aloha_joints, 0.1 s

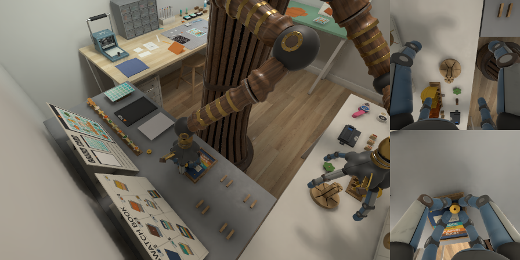R joints -35 86 141 113 -59 -47 99, 485 -292 38, 0 0 -100, -98 20 0, 31, tips 0 -25 179, 26 0 179, 0 25 178, -25 0 178. L joints 55 54 -82 102 56 -103 130, 661 285 213, 0 0 -100, 0 -100 0, 195, tips 0 110 179, 110 0 179, 0 -110 179, -110 0 179. Torso joints 505. Base. Camera 927 -275 859, -62 3 -78, 1 100 3
[0.966, 0.948, -1.434, 1.782, 0.972, -1.801, 2.271, 1.00, 0.000, 0.110, 0.179, 0.110, 0.000, 0.179, 0.000, -0.110, 0.179, -0.110, 0.000, 0.179, -0.619, 1.503, 2.461, 1.980, -1.037, -0.816, 1.734, 0.16, 0.000, -0.025, 0.179, 0.026, 0.000, 0.179, 0.000, 0.025, 0.178, -0.025, 0.000, 0.178, 0.505, 0.000, 0.000, 0.000]

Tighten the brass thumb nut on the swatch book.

[0.965, 0.949, -1.433, 1.782, 0.973, -1.802, 2.272, 1.00, 0.000, 0.110, 0.179, 0.110, 0.000, 0.179, 0.000, -0.110, 0.179, -0.110, 0.000, 0.179, -0.705, 1.423, 2.382, 1.980, -1.015, -0.933, 1.343, 0.16, 0.000, -0.026, 0.179, 0.026, 0.000, 0.179, 0.000, 0.025, 0.179, -0.025, 0.000, 0.178, 0.505, 0.000, 0.000, 0.000]
